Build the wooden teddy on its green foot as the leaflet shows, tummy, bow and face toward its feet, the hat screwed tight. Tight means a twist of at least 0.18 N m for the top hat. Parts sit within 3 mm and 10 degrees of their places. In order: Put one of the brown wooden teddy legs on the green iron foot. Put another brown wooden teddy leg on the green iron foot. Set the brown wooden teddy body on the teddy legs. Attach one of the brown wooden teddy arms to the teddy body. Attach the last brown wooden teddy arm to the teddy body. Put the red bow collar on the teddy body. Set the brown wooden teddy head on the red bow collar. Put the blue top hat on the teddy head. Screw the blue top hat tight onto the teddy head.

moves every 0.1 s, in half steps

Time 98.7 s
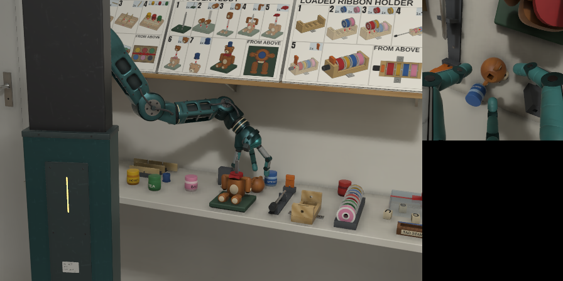C514 R540640708524597504421517559075t500454652i540523652m460523653e453580689

R506530502t500505500i496498500m505497500
R509540501
R508542503t500505500i496498500m505497500
R506534502t500505500i496498500m505497500
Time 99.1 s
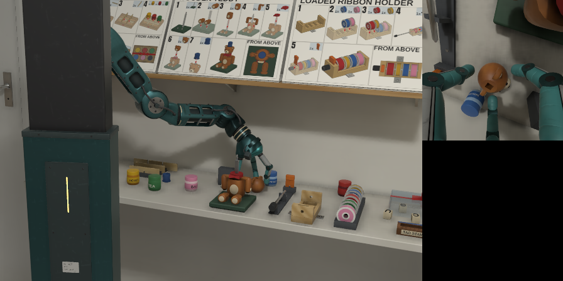C514 R542648708524597504421517559066t500459652i536521652m465520653e456578690

R504522501t500505500i496497500m505497500
R503510499t500505500i496497500m505497500
R500502500t500505500i496497500m505497500
Rt500505500i496497500m505497500
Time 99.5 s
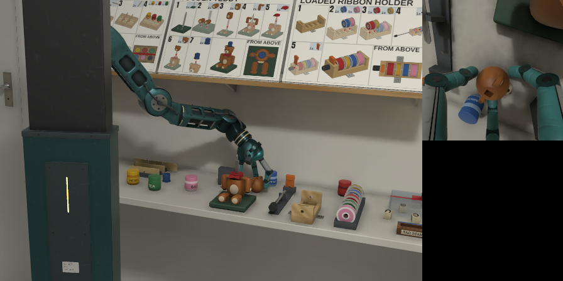C514 R543650708524597504421517559054t500465652i532518652m470517653e457577691

Rt500505500i496497500m505497500
Rt500501500i499499500m502499499
Rt500504498i494497498m506496497
Rt500508497i490494496m511494495
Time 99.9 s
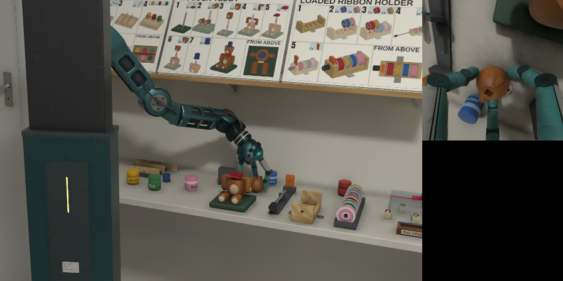C514 R542651708524597504421517559051t500467652i530517653m472516652e457577691

R500498500t500510497i488493496m512493496
R502482501497500501500
R499462504496500499500
R493446514491500496500
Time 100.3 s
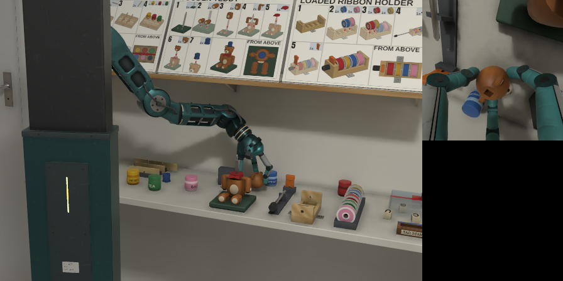C514 R542645709524597502421519559049t500467652i529517652m472516652e456577691

R480438523488506492500
R466442523503520485500
R456454516523534477500
R449470505541544474500
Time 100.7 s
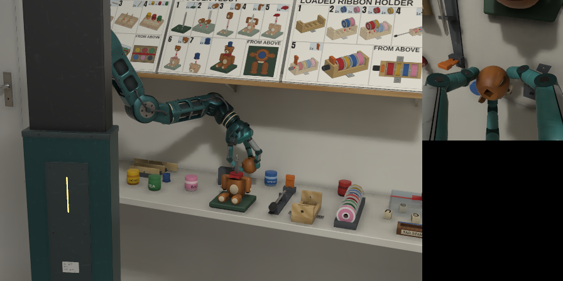C514 R535634713537593503436523573049t500467652i529517652m472516652e447582691

R447480496553548475500
R449486490559550476500
R451488487559550479500
R452490485559550486500
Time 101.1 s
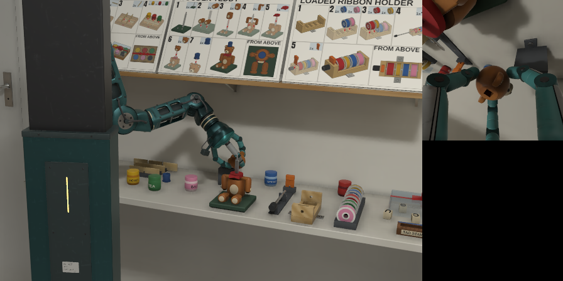C514 R524630712557579523470494595049t500467652i529517652m472516652e431590683

R453490481560550492500
R455490478562552497500
R457492474561552502500
R459494471560552504500
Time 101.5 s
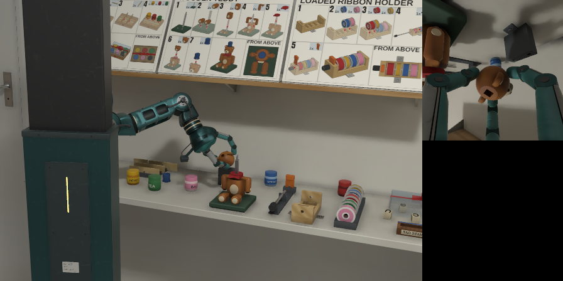C514 R515628707569565531507451587049t500467652i529517652m472516652e420593675

R460496469559554505500
R462498467558554507500
R465498465558554510500
R467500464557554509500
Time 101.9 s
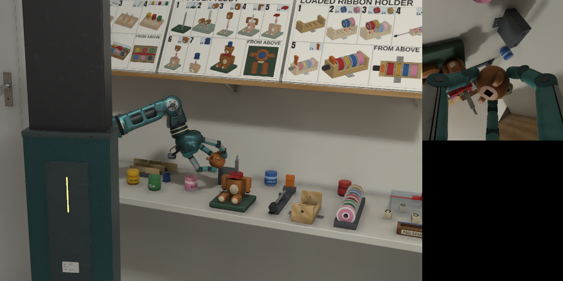C514 R507627699578556527539422548049t500467652i529517652m472516652e409593670

R469502463557556509500
R472506462556558510500
R475508462553558511500
R479510462551558510500
